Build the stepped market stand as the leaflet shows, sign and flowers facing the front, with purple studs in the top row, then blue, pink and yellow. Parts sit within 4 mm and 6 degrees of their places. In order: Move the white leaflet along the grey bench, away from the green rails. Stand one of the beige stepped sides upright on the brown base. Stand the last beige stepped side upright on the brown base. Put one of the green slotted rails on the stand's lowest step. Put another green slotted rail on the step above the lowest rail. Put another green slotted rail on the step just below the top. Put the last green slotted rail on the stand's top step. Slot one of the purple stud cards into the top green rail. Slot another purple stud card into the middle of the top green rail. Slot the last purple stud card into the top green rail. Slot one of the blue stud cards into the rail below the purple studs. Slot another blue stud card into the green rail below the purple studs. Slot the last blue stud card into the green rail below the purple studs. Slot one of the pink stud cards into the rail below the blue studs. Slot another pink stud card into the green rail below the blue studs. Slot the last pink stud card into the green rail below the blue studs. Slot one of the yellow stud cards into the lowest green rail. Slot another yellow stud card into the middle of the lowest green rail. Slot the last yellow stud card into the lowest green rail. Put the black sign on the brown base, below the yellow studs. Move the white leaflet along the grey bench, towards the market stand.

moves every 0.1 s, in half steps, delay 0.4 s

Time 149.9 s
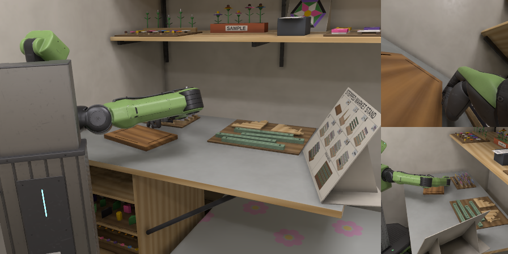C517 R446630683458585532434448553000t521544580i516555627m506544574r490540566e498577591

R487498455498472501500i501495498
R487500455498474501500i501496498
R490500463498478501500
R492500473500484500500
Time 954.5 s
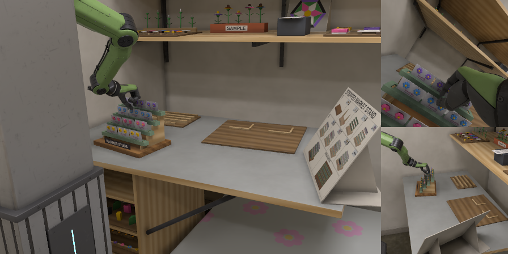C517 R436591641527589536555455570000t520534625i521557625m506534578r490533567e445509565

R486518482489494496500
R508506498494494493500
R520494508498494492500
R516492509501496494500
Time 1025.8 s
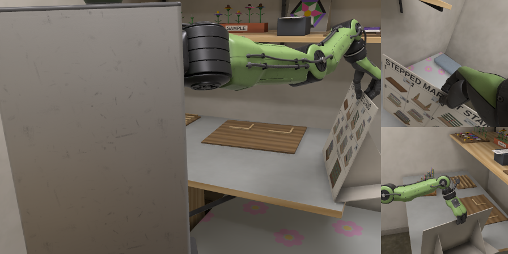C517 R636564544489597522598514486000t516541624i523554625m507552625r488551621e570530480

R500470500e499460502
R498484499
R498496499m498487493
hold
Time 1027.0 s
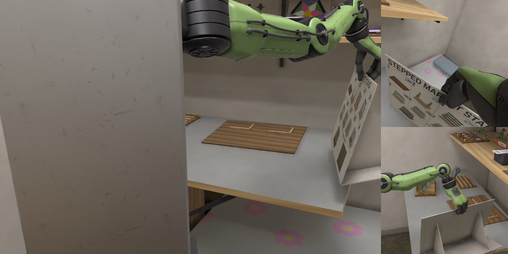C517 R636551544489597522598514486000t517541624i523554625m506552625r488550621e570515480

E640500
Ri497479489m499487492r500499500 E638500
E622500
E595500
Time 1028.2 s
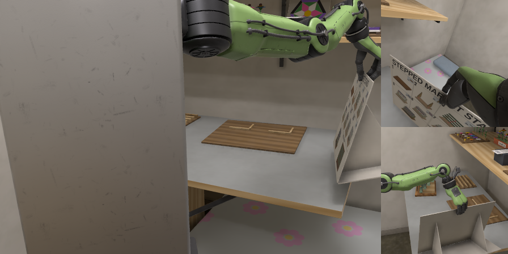C517 R636551544489597522598514486000t515541624i520554625m501551624r488550621e570515480

R494496503500498502500
R487494510500496502500m497487492r500498499
R478492517500494502500
R472490519498492502500m497486492r501496499
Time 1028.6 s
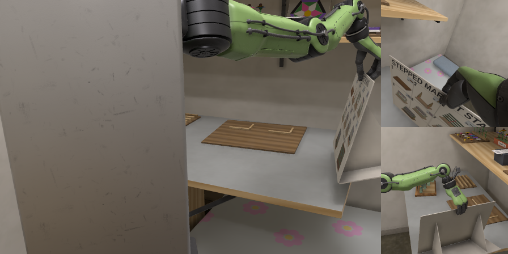C517 R636551544489597522598514486000t516541624i520554625m506552625r488550621e570515480

R463490527498490504500
R457488531501488506500
R448484538501484506500m502489494
R440480541499482506500
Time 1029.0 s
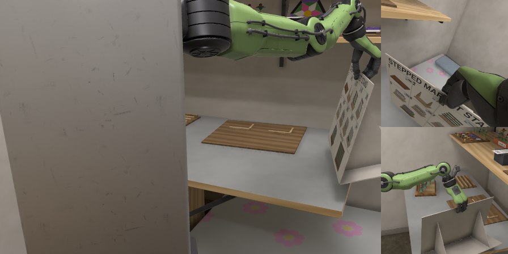C517 R633550547487597522598516489000t516541624i520553625m507552625r487550622e569515482

R438478542499482506500
R438476540501482506500
R436474540501482506500
R436472538501480506500
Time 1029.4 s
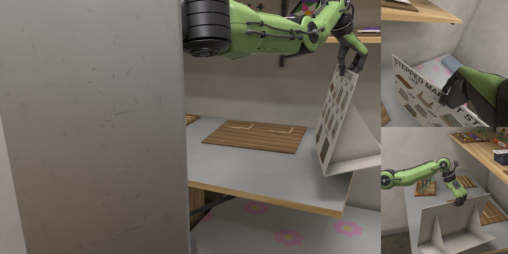C517 R623548554481596520598520499000t515541624i520554625m501551624r488549622e566514485

R436470536501480506500
R436470534500480504500
R435468532500480504500t504537479m504489493r500498499
R435466530500480504500
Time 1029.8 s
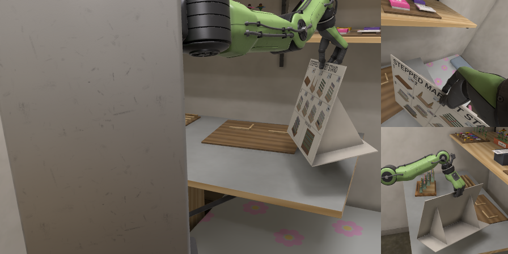C517 R609543563474595517596524513000t515541624i520554625m501551624r488549622e560511490

R435464528500482504500
R435464526500482504500
R434460524500480504500
R434460522500480502500
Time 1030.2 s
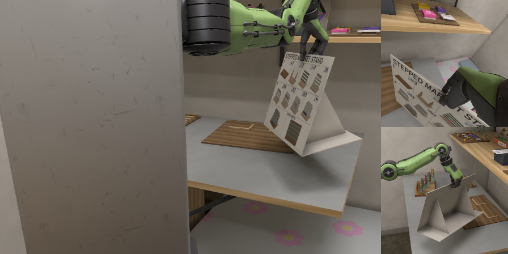C517 R595536571469594512592527528000t515541624i520554625m503551624r488549622e554508495

R436460520502480502500
R434458520502480502500
R434456518502480502500
R435456514502480502500
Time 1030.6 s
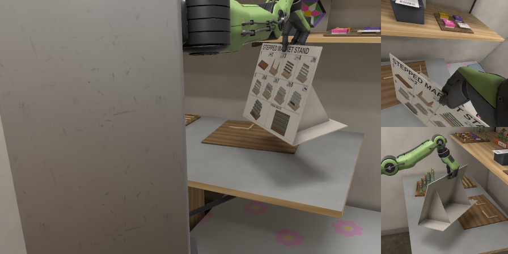C517 R581529577465594508587529541000t515541624i520554625m504551624r488549622e548504499

R435454512502478500500
R435454510502478500500
R434454508502480500500t502537479
R436454506502480500500
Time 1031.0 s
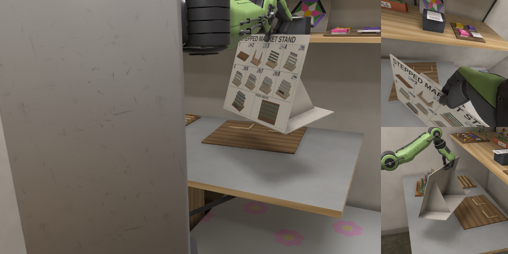C517 R566520581464593504579528554000t515541624i520554625m504551624r488549622e542500502

R436452504502480500500
R436450502502480500500
R436450500502478498500
R435452496502478498500
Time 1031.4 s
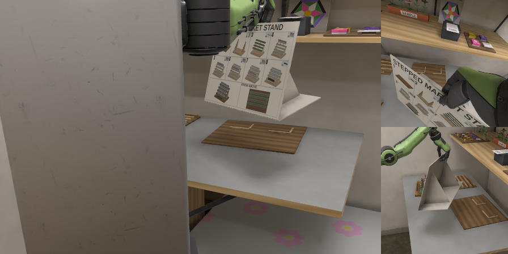C517 R552510583465594500570527566000t515541624i520554625m504551624r488549622e535496505

R443456495502482498500
R451460496502484498500
R459468495502486498500
R469474496502490498500
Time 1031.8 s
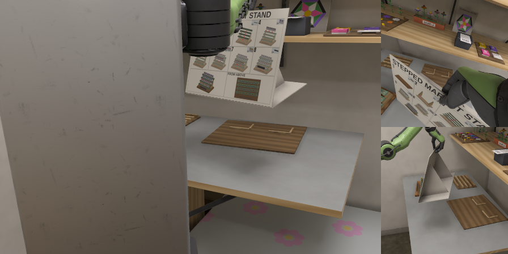C517 R538500583466594495559525577000t515541624i520554625m504551624r488549622e528490506

R477480497502492500500
R483486496
R492492497500498500500
hold
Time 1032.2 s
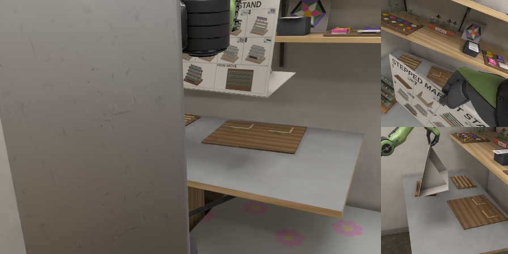C517 R528493582469595493550523584000t515541624i520554625m504551624r488549622e523486507

R500496498
hold
hold
hold
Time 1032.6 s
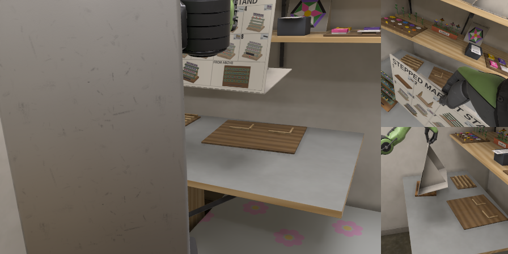C517 R525491582470595493548522585000t515541624i520554625m504551624r488549622e521484507

R500500498
hold
R500500496
hold
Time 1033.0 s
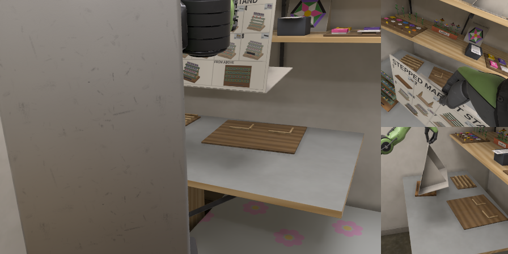C517 R526490582469595493548522585000t515541624i520554625m504551624r488549622e521484507

hold
hold
R500500498
R500506498e500506500
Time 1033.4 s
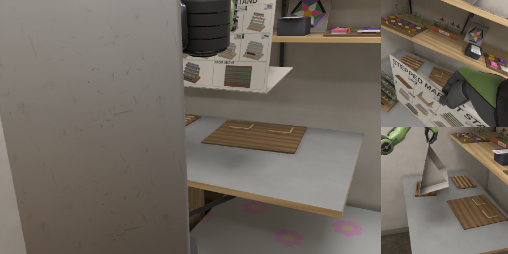C517 R525491582470595493548522585000t515541624i520554625m504551624r488549622e521484507

R500514498e500516500
R500524498e500526500
R500532498e500534500
R500542498e500544500
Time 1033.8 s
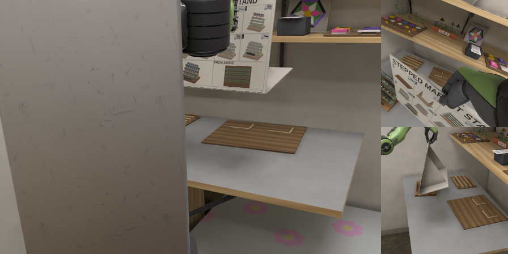C517 R525491582470595493548522585000t515541624i520554625m504551624r488549622e521485507

R500548498e500552502
R500552498e500556502
R500550498t501537480m501488494r500498499e500552502
R500546498e500548500
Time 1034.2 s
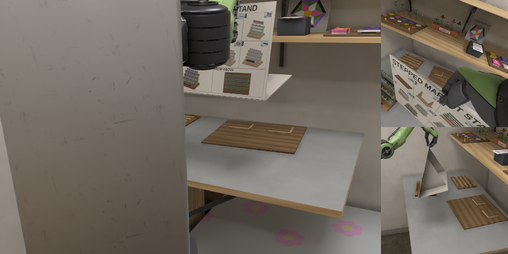C517 R525498582470595493548522585000t515541624i520554625m504551624r488549622e521490507

R500542498e500544500
R500544498e500548500
R500544496e500548500
R500544496e500546500
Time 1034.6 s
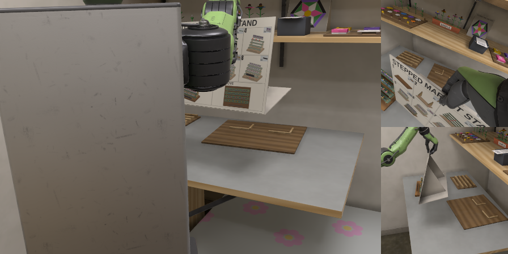C517 R525509582470595492548522585000t515541624i520554625m505551624r488549622e521502507

R500542498e500544500
R500542498e500542500
R500542498e500542500
R500544498e500546500
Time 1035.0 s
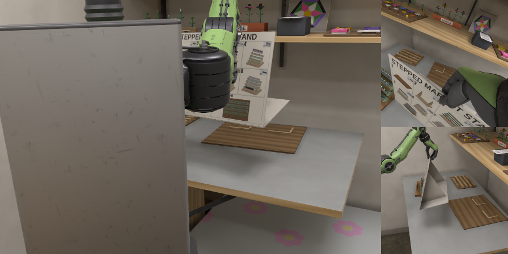C517 R525519582470595493548522585000t515541625i520554625m506551625r487549622e521512507

R500542498e500544500
R500542498e500546500
R500542498e500544500
R500544498e500546500
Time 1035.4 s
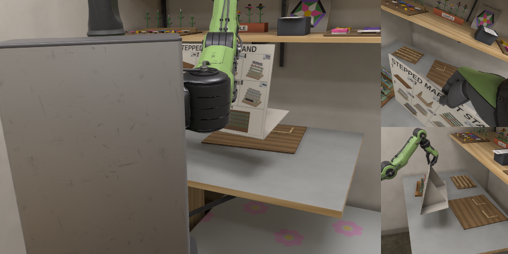C517 R525529582470595492548522585000t515541625i520554625m506551625r487549622e521522507

R500544498e500548500
R500542498e500546500
R500540498e500540500
R502532498e502532498
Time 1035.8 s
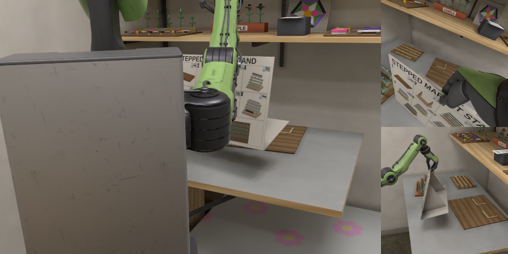C517 R525539582470595493548522585000t515541625i520554625m506551625r487549622e521532507

R500524498e502526498
R500514498
Rm499487492
hold
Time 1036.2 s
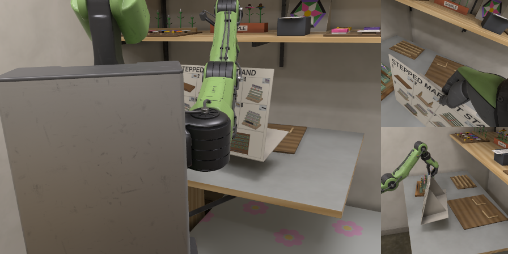C517 R525548582470595492548522585000t515541625i520554625m506551625r487549622e521541507

hold
Rm502489494
hold
hold
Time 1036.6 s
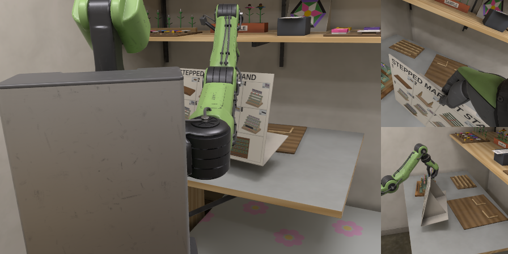C517 R525551582470595493548522585000t515541625i520554625m504551625r487549622e521545507

R495498495
R491498493502498498500
R485496492504496498500
R478496488502496498500
